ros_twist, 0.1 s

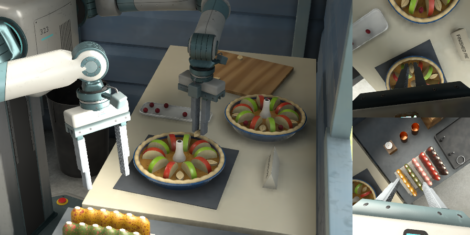R 577 -454 219, 15 -9 -99, -50 -87 0, 80. L 598 20 84, 0 0 -100, 98 -18 0, 18. Base. Camera 1140 -1303 958, -37 78 -51, 90 43 1

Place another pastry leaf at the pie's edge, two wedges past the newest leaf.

right_twist: {linear: {x: 0.000, y: 0.000, z: 0.000}, angular: {x: 0.00, y: 0.00, z: 0.00}}
right_gripper: {position: 0.080}
left_twist: {linear: {x: -0.008, y: 0.004, z: -0.059}, angular: {x: 0.00, y: 0.00, z: 0.00}}
left_gripper: {position: 0.017}
cmd_vel: {linear: {x: 0.000, y: 0.000}, angular: {z: 0.00}}
